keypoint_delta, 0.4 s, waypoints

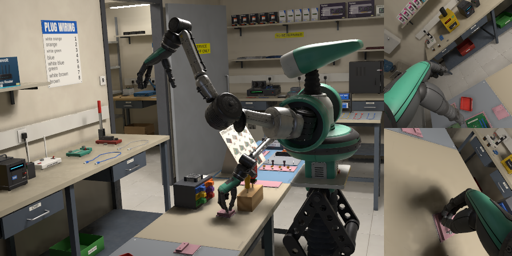R 120 723 1991, 0 100 1, -96 0 -26, 0, tips 15 39 125, 24 56 126, 7 53 125, -10 40 63, -21 39 57. L -126 138 1666, 0 100 0, 92 0 -40, 96, tips 15 12 123, 21 -106 124, 4 -106 125, -13 -107 122, -28 -104 102. Base. Camera 763, -1 18 98, 100 6 0

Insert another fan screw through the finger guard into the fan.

R474365549495500498504500503t500504499i499497499m500499499r500500501l500500500 L500500500 B500500500
